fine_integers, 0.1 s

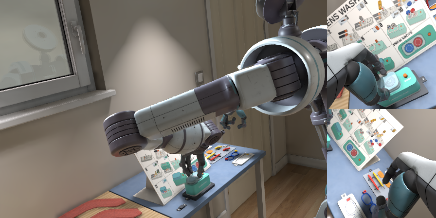R 504 -281 180, 0 0 -100, 86 50 0, 21, tips 24 29 133, 25 86 135, 9 54 92. L 484 112 101, 2 0 -100, -100 -2 -2, 34, tips 22 -32 153, 35 -89 156, 9 -84 155. Base. Camera -361 1078 740, 69 -68 -24, -72 -68 -14
50433,-28083,18021,-15641,-27242,19,2050,2424,2932,13300,2514,8623,13533,858,5421,9248,48424,11191,10134,-22360,21867,-289,3368,2233,-3231,15313,3478,-8884,15618,898,-8394,15494,0,0,0

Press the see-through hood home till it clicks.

50446,-28095,18032,-15642,-27241,20,2022,2426,2868,13309,2499,8627,13526,860,5422,9260,48425,11191,9934,-22360,21867,-289,3835,2184,-3077,15319,3378,-8684,15518,908,-9077,15588,4,13,1
